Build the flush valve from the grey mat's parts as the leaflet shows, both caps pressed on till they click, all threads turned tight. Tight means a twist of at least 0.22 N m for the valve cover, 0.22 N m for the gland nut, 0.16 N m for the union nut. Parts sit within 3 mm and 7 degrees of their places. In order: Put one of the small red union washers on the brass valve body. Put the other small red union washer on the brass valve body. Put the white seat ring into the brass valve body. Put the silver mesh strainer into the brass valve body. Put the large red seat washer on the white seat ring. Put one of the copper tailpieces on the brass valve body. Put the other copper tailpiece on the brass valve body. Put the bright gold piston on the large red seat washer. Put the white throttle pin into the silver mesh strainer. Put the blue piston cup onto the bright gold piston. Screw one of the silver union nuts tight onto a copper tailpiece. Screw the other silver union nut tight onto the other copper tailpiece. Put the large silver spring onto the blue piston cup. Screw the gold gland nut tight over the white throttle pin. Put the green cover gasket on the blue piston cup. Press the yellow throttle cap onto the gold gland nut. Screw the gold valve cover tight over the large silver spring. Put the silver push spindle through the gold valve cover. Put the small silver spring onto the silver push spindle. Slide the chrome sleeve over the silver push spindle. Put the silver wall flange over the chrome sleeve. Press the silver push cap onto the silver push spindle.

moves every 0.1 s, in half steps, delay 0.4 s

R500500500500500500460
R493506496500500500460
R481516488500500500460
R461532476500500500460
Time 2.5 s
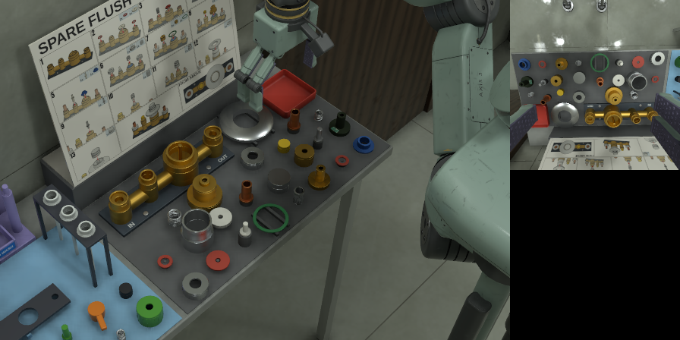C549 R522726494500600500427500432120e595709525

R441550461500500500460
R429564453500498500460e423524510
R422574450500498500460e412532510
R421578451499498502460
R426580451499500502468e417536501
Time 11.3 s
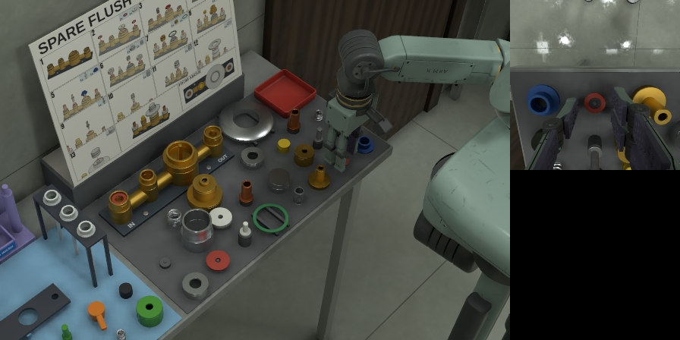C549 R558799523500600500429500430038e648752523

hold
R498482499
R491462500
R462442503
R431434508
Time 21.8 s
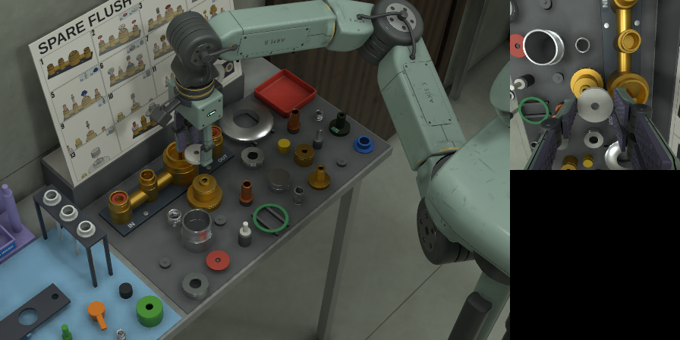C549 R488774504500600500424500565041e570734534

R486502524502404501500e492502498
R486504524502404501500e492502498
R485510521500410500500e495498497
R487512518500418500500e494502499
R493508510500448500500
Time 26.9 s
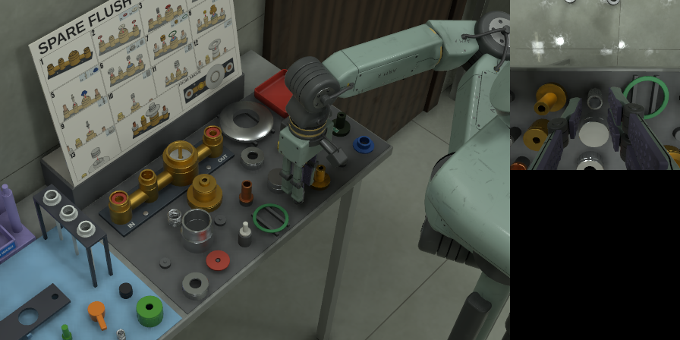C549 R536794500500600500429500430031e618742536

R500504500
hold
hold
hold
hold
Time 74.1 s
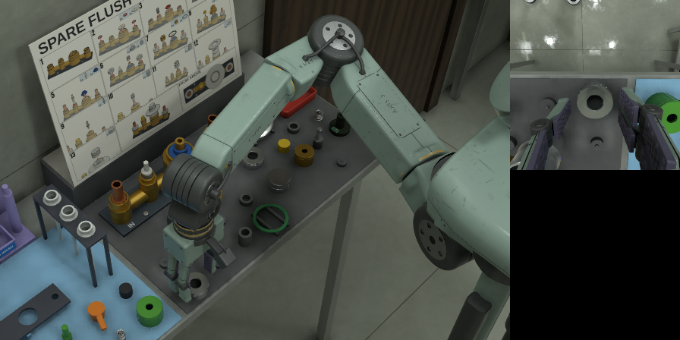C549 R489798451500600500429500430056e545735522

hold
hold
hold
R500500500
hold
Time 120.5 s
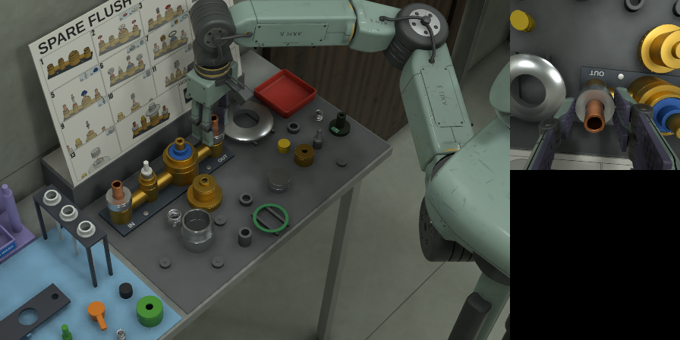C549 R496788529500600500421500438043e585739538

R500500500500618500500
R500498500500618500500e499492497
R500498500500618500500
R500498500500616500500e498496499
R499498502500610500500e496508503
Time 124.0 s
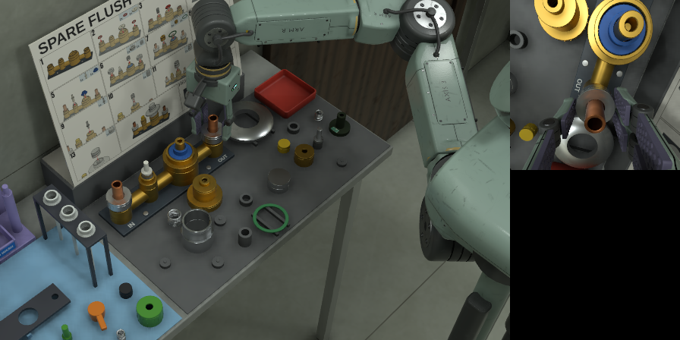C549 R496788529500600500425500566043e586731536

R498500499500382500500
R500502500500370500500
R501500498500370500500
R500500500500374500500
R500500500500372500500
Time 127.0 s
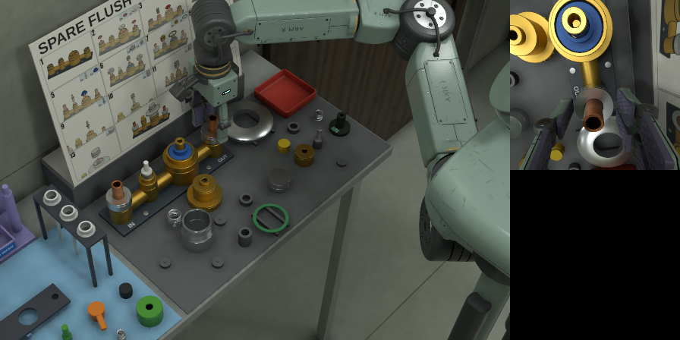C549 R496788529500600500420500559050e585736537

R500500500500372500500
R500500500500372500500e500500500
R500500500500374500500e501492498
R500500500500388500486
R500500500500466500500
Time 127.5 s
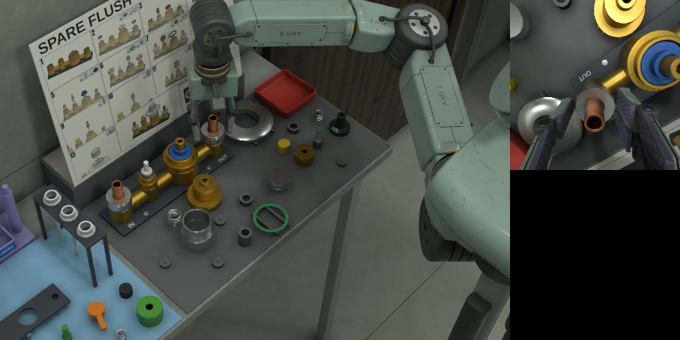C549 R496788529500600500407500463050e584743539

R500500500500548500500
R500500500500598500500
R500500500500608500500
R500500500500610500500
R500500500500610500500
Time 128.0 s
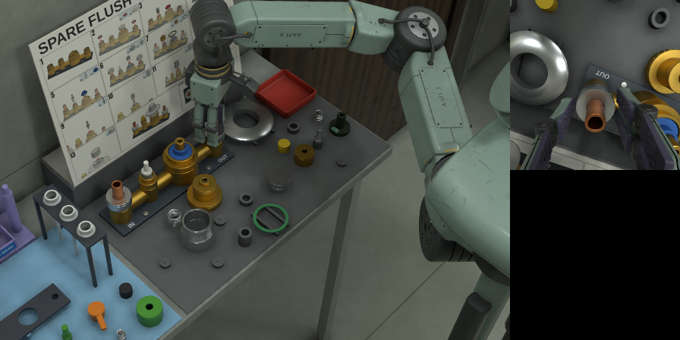C549 R496788529500600500453500412044e584742539

R500500500500608500490
R500500500500610500500
R498500499500610500500
R498500499500602500500
R498500499500568500500
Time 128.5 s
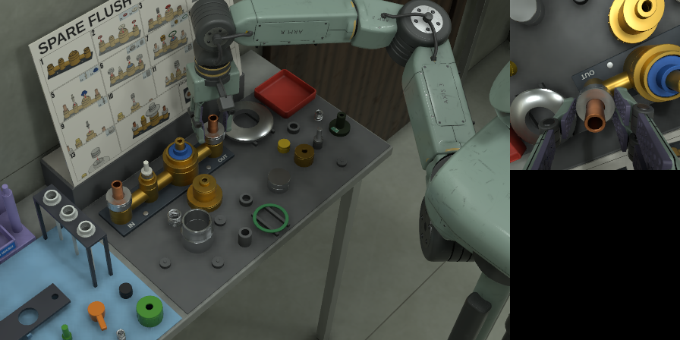C549 R496788529500600500401500486043e585736537

hold
hold
hold
R499498502500540500500
R499500502500574500500e500500500
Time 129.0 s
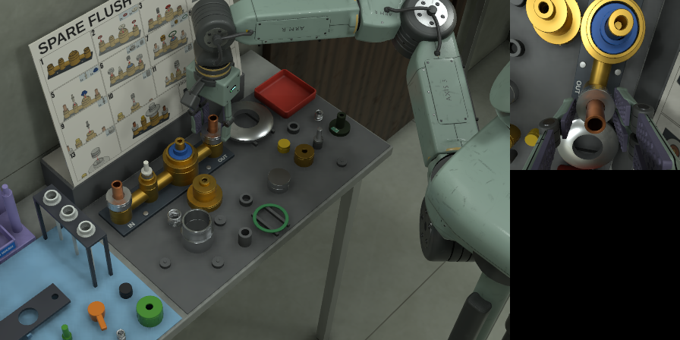C549 R496788529500600500419500559044e586731536

R501500503502562501500e500510504
R501500503
hold
hold
R499500502500502500510
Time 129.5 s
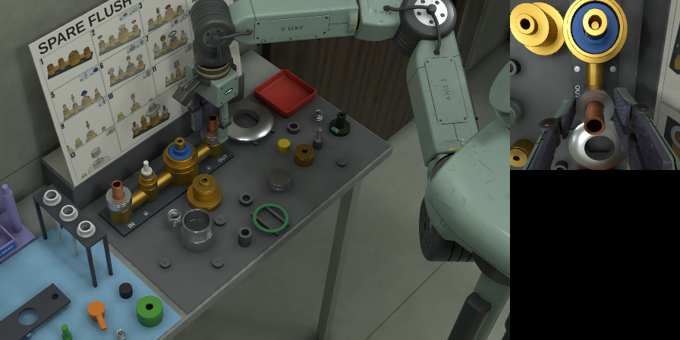C549 R496788529500600500440500580044e586732536

R499500502500502500509
hold
hold
R500496500
R499482497500498500500
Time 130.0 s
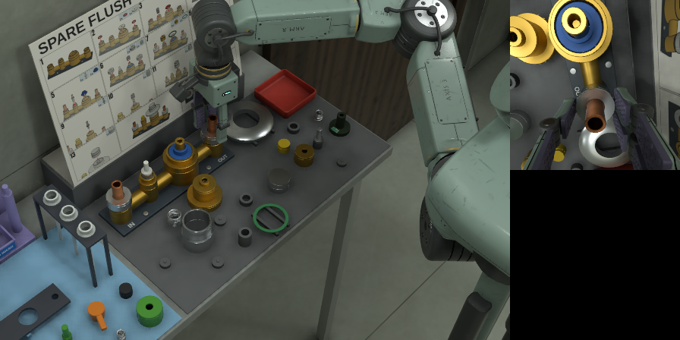C549 R496788529500600500445500583047e586732536

R496462494500490500500
R488440474500462500500
R480430450500432500485
R469446424501414498500
R463470405501406498500
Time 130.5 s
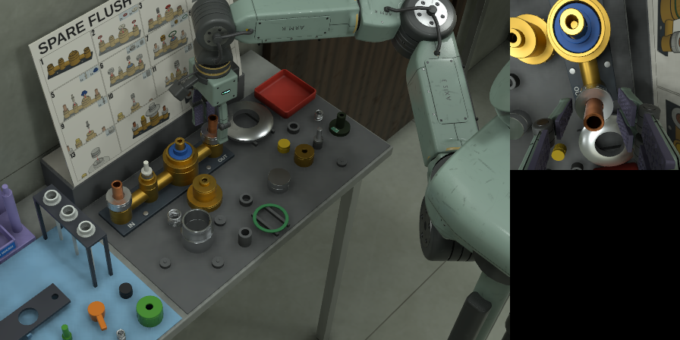C549 R496785529500600500444500583052e585730536

R459498399500406500500
R459518399500408500500
R462540402498408499500
R465558410500406500500
R472574430500410500500
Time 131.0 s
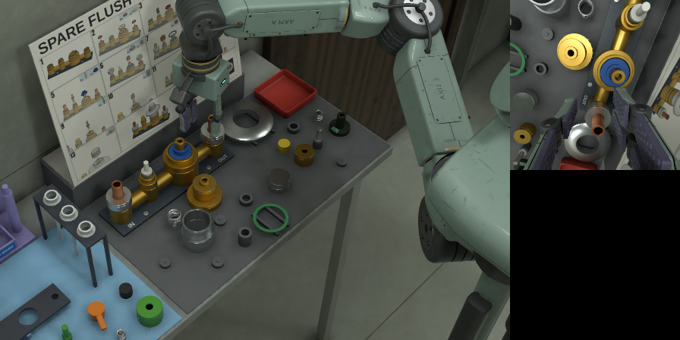C549 R489773512500600500405500532037e573729533

R479584444500414500500
R488572467498434499500
R494552486497454501500
R499528497499476502500
hold
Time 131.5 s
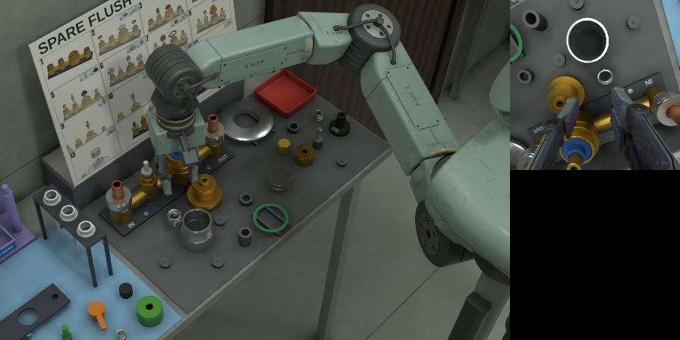C549 R480786490500600501412501453037e558740532

hold
R500498500500500500500
hold
R499502502
R499512502
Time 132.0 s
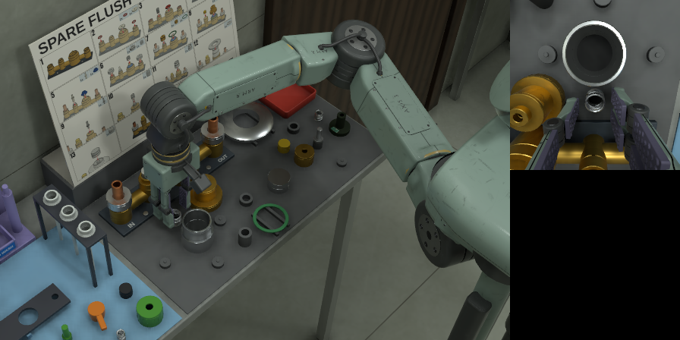C549 R479796487500600500429500430037e557745532

R499522502
R500526500
R500524500500500500486
R500516500
R499508502
hold
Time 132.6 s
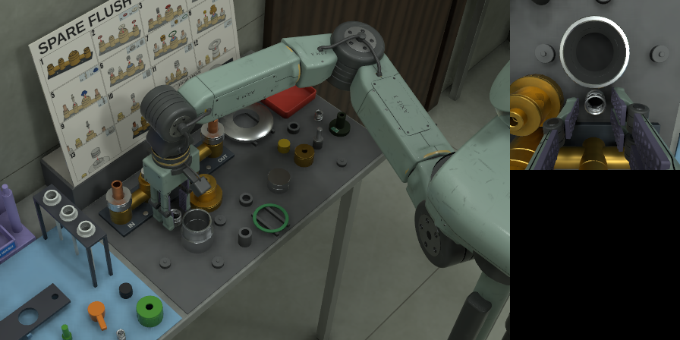C549 R479800487500600500429500430037e557747532

R500500500
hold
R500500500500500500497
R500500500500500500497
R500500500500500500497
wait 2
R500482500
R500460504
R501432521
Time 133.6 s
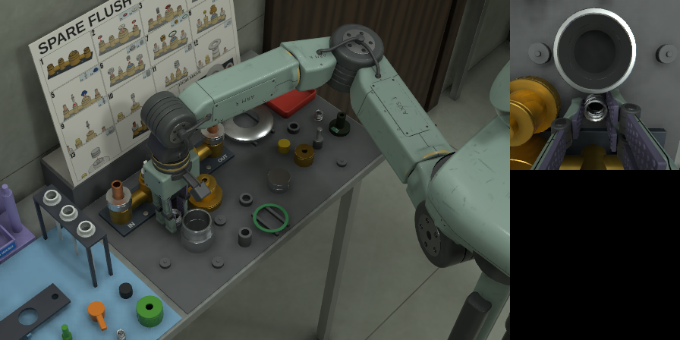C549 R479802488500600500429500430025e557748533

R503412539
R506404559
R506408572
R507422584
R507438589
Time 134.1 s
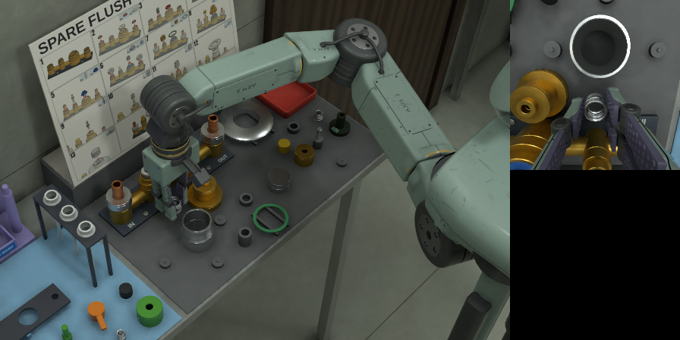C549 R479789492500600500429500430025e559742532

R506470572e524478501
R503494551e523474498
R503506526e514480498
hold
hold
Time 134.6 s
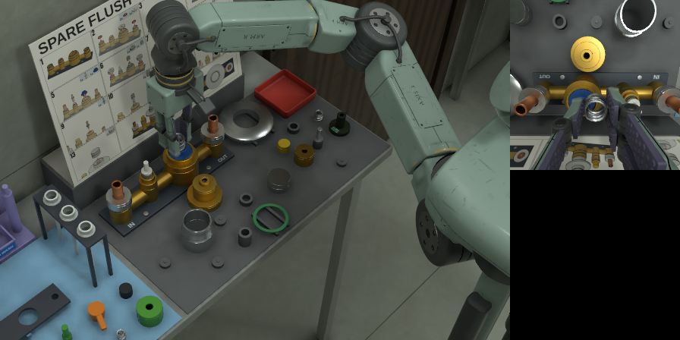C549 R481772511500600499429500430025e565734533

hold
R500514500
R500526500
R500530500
R498524499
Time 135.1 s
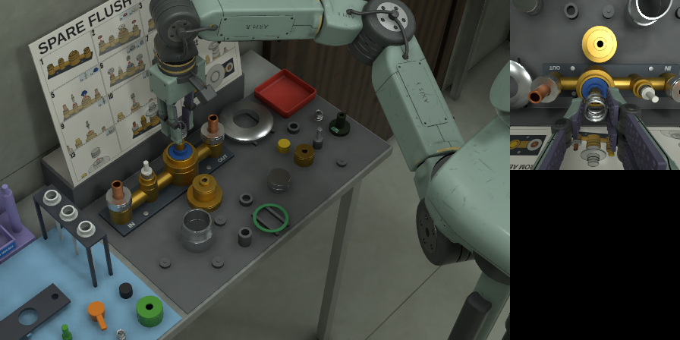C549 R481772515500600500429500430025e567732532

R500522500
R499524502
R499516502
hold
R501500498
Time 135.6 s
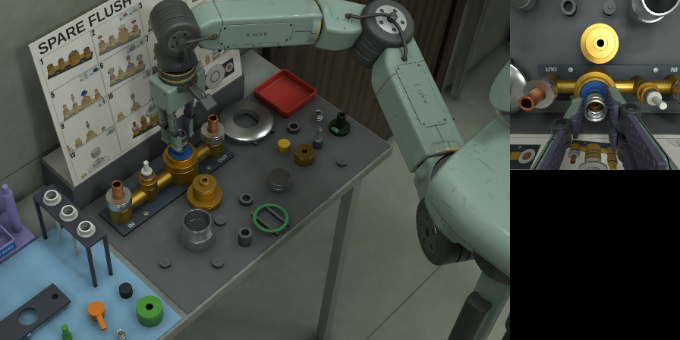C549 R481779515500600500429500430025e567735534

hold
R500500500500500500508
hold
hold
hold
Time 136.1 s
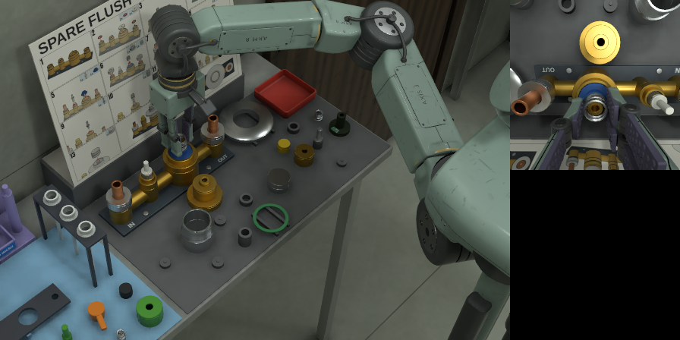C549 R481781515500600500429500430026e568736534

R500498500
R500482500
R508466502500502500500
R541460507500508500500
R578468515500514500500
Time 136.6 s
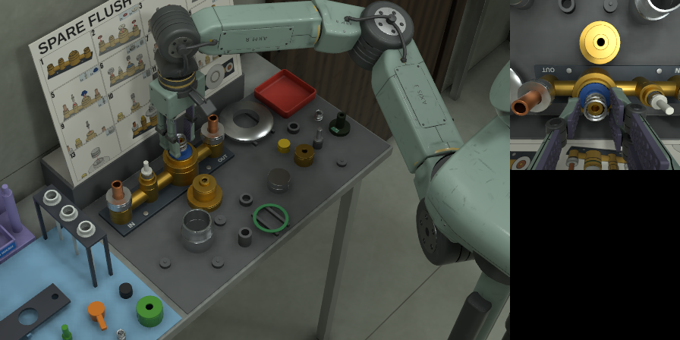C549 R481780515500600500429500430034e568736534

R605494519500518500500
R613518521500520500515
R617538521498522499500
R615544520498522499500
R615550520498522499500
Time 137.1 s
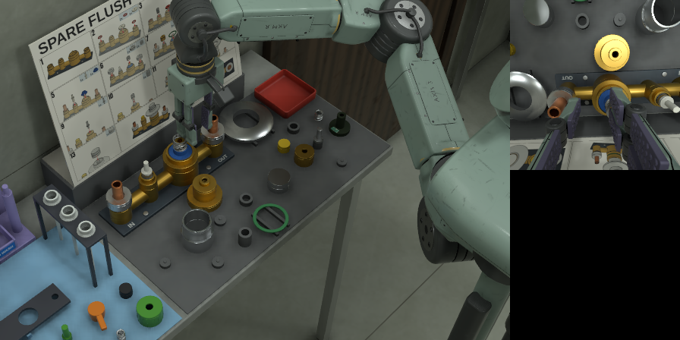C549 R497774518499600501422500437034e580733536

R612552518498522499500
R605554517499522497500
R597556517499520497500
R572546512499514497500
R547532508500510500500
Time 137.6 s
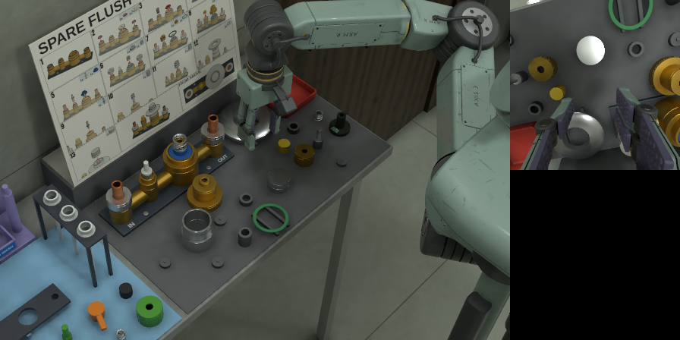C549 R523785522499600500412499452049e612740537

R525516504
hold
hold
R497500501
hold
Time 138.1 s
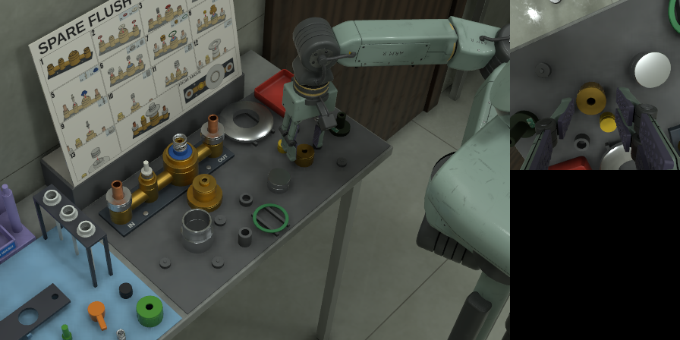C549 R540795525499600500407499463049e630746533

hold
R500512500
R499524502
R499528502
R500526500498500499481
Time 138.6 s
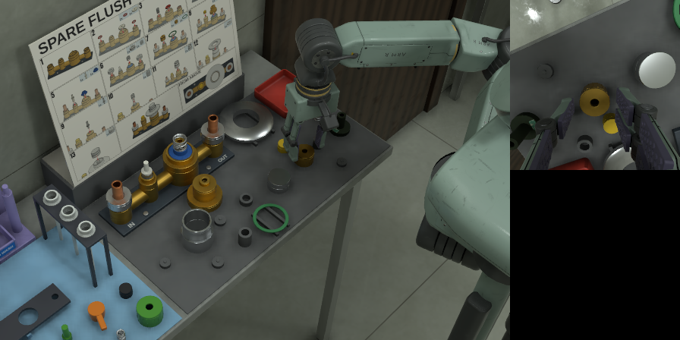C549 R540795525499600500407500463049e629746533

R500516500
R500508500
hold
hold
hold
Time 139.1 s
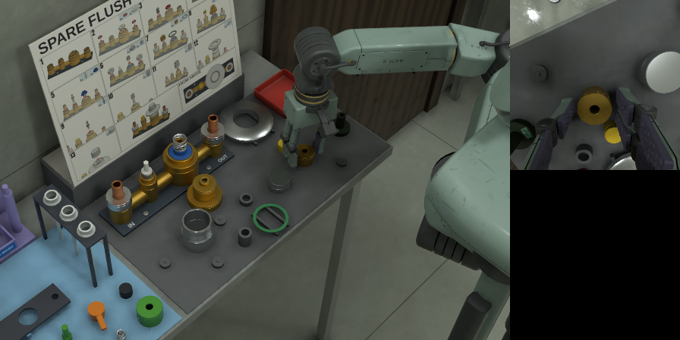C549 R540800525500600500407500463043e629749533

hold
R496482498500500500490
R487460495500494500500
R460438486502478501500
R429426476500458500500
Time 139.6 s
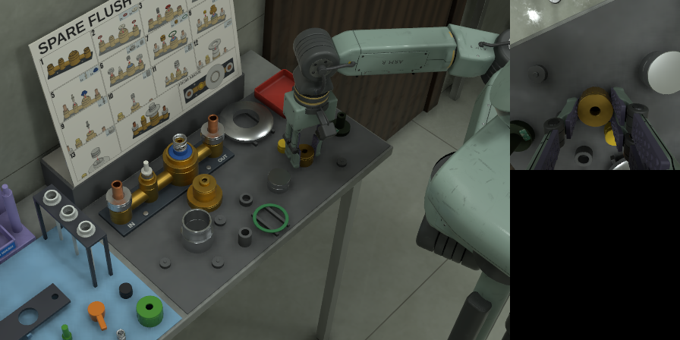C549 R540801525500600500407500463036e629749533

R406428468500446500500
R395436465500442500500
R388446464502444501500
R387452463502444501500
R381456460500442500500
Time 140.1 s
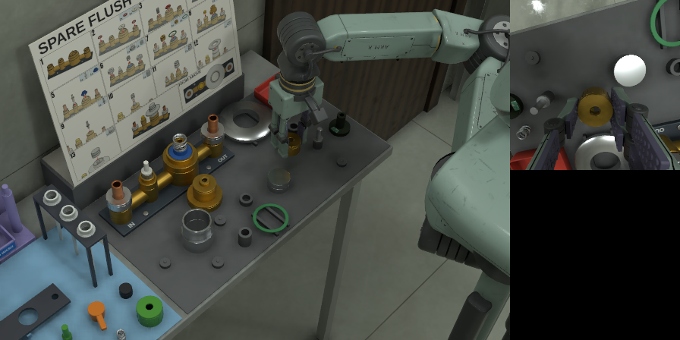C549 R527786521500600500419500441036e614742537

R384462459499442502500
R381466460501442503500
R379472459501444503500
R383480461502446501500
R389488462501448503500
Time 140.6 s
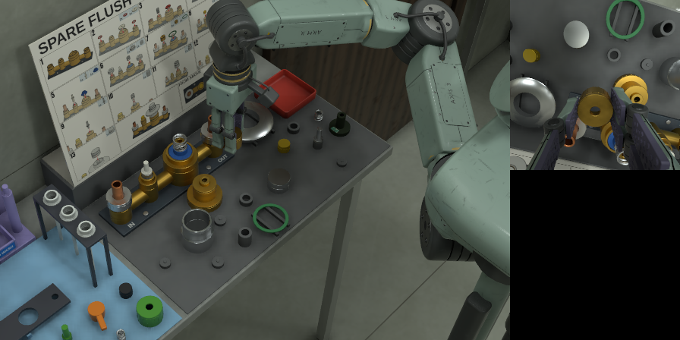C549 R498774511501600499459500409036e581736537

R412498471501458503500
R440506481501472503500
R471508495502486501500
R491504500
hold
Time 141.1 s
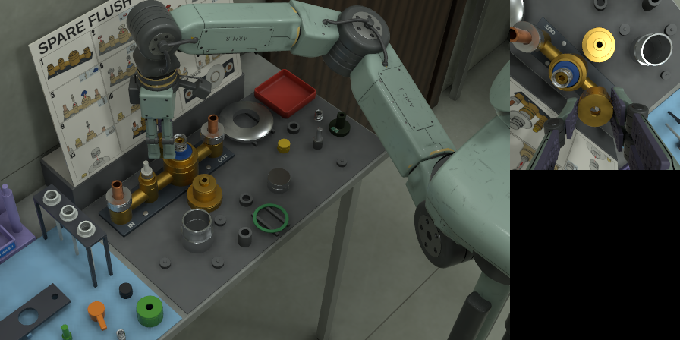C549 R470769501501600500504500400036e552735527

hold
hold
R501514503
R501526503
R501530503
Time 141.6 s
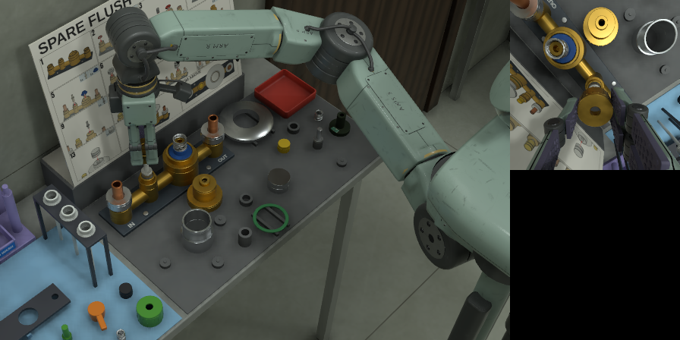C549 R466770500500600500510500400036e549735525

R500526500
R501532498
R500540500
R500542500
R500536500
R500520500
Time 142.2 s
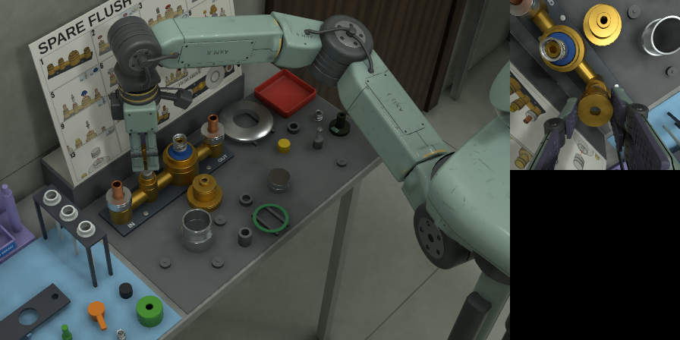C549 R466776501500600500510500400036e550739527

hold
hold
R499502502499548502500
R501502503499598502500
R499502502500624500500
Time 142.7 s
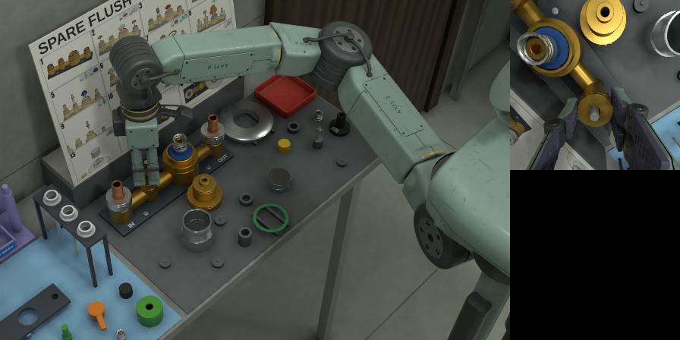C549 R466785501500600500510500400036e550743528

R500502500500626500500
R500500500500626500500
R500500500500624500500
R500500500500624500500e507472495
R500500500500624500500
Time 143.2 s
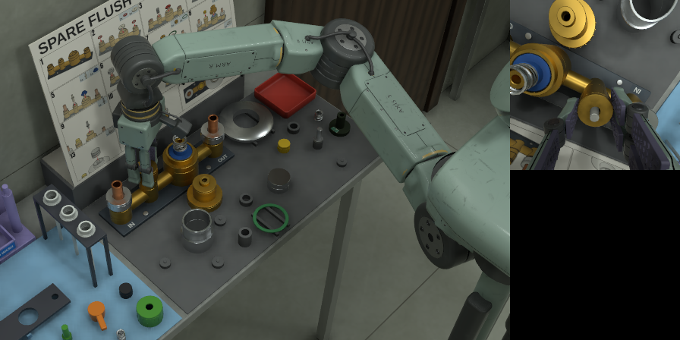C549 R466785501500600500448500415036e551740528

R500500500500624500500
R498500499500624500500
R497500501500626500500
R497500501500628500500
R497500501500626500500e502490496
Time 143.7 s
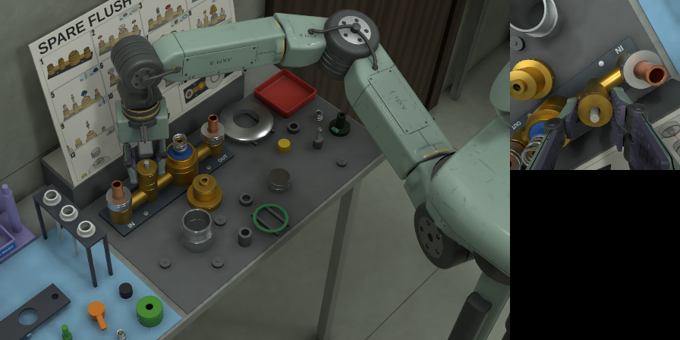C549 R467785501500600500400500508036e553734527

R497500501500608500510e502502501
R497500501500528500507
R497500501500438500500
R500500500500388500500
R500500500500378500500
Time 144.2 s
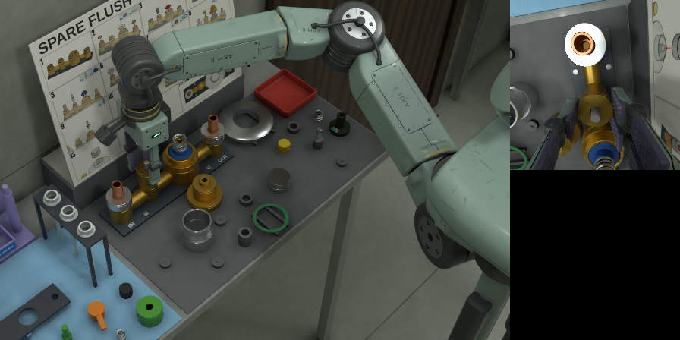C549 R467785501500600500461500592036e553730526

R500500500500374500500
R500502500500374500500
R500502500500376500500
R500500500500376500500
R500500500500374500500
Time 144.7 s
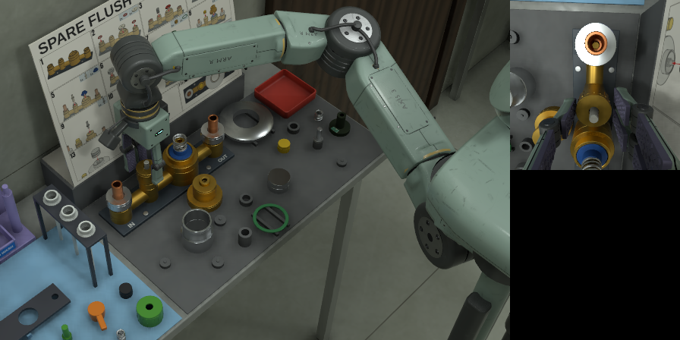C549 R466785501500600500409500541043e552735527

R500500500500376500500
R500500500500374500500
R498500499500374500500e501492498
R500500500500374500500
R502498501502390501486
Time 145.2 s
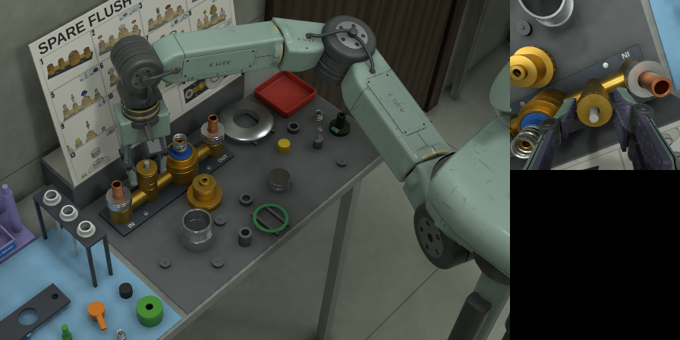C549 R466785501500600500421500438043e551741528

R500500500500474500500
R500500500500562500500
R499500502500614500500
R499500502500626500500
R499500502500628500500
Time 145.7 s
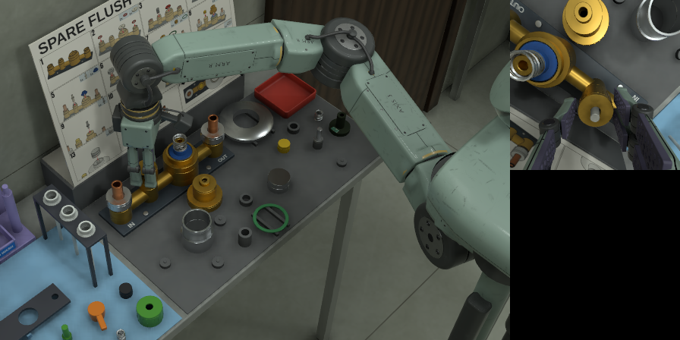C549 R466785501500600500499500400040e551741528

R499500502500626500490
R499500502502626501500
R497500501502624501500
R497500501500626500500e505468491
R497500501500628500500
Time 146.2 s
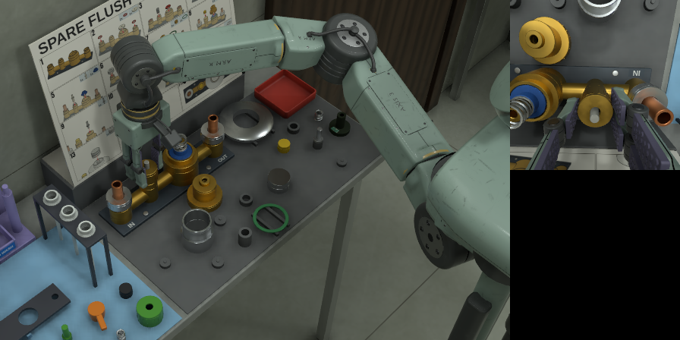C549 R467785501500600500411500455036e552736527

R499500502500626500500
R499500502500626500500e499496497
R497500501500624500500
R497500501500610500510
R497500501500530500506
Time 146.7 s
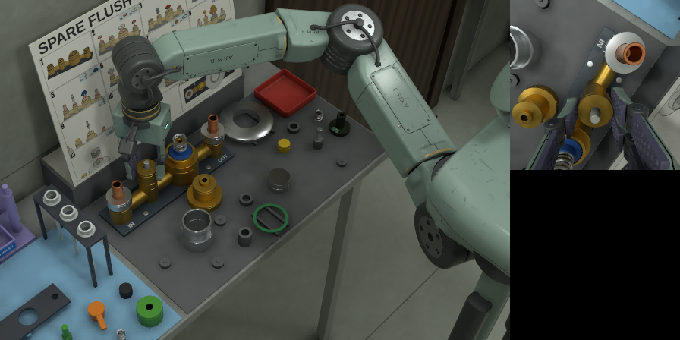C549 R467785501500600500413500550036e553729526

R499500502500440500500
R500500500500386500500
R502500501500374500500
R500500500500374500500
R500500500500376500500
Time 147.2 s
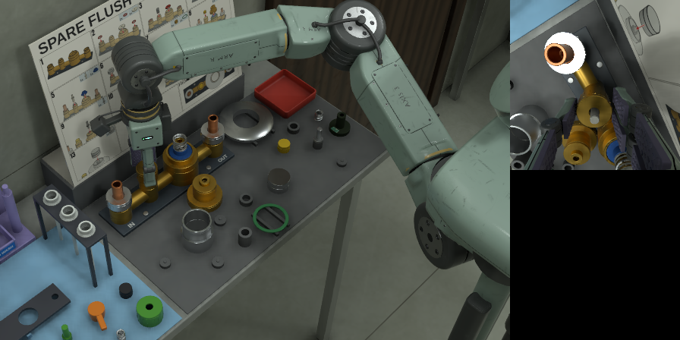C549 R466785501500600500463500593042e553729525

R498500499500374500500
R500500500502376501500
R500500500502376501500
R500500500501372498500
R500500500501376498500
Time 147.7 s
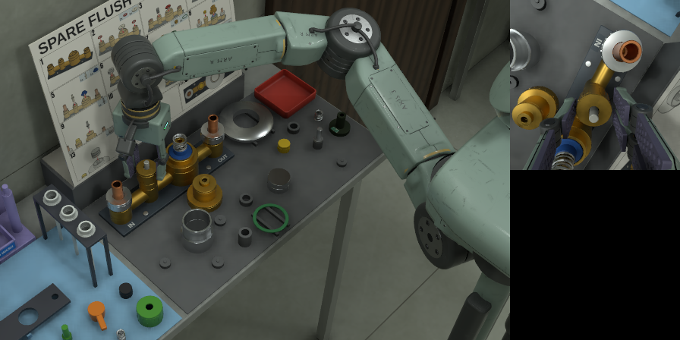C549 R466785501500600499400500498042e552736527

R500500500500374500500
R500500500500374500500
R500502500500392500487
R500502500500474500500
R500500500500562500500
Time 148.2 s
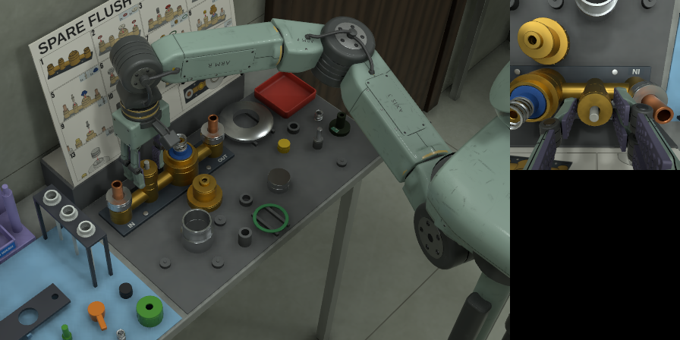C549 R466785501500600500446500416042e551741528

R500498500500614500500
R500498500500624500500
R500498500500622500500
R500498500500626500500
R500498500500626500490
